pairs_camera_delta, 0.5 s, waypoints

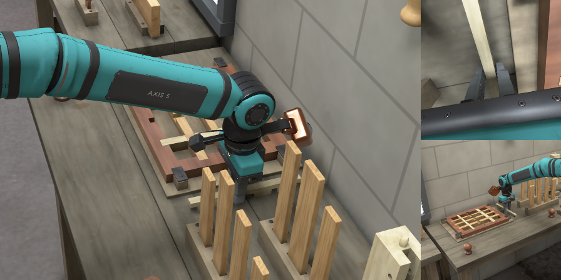R 51 104 1380, -5 78 63, -36 -60 71, 21. Camera 1662, 5 -78 -63

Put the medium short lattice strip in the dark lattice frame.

position x=-5 y=-34 z=-17 rotation rx=-0.1 ry=-0.2 rz=-0.1 grip=-21
